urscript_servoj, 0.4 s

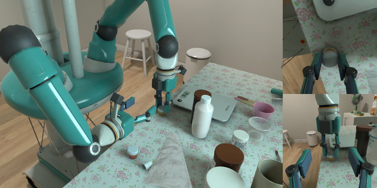R joints 21 50 98 62 84 30, 491 -106 114, 0 100 0, 100 0 0, 70. L joints -23 46 96 -25 49 -63, 492 28 37, 0 0 -100, 97 -26 0, 31. Torso joints 423. Camera 841 -608 543, -49 69 -53, 81 58 2
servoj([0.3622, 0.8693, 1.7121, 1.0880, 1.4575, 0.5234]) # right
rq_move(69) # right
servoj([-0.4009, 0.7964, 1.6836, -0.4367, 0.8487, -1.1081]) # left
rq_move(172) # left
set_torso([0.423])

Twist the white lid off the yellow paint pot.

servoj([0.3438, 0.8697, 1.7279, 1.1029, 1.4389, 0.5115]) # right
servoj([-0.4063, 0.7806, 1.6747, -0.4258, 0.8722, -1.1175]) # left
rq_move(254) # left
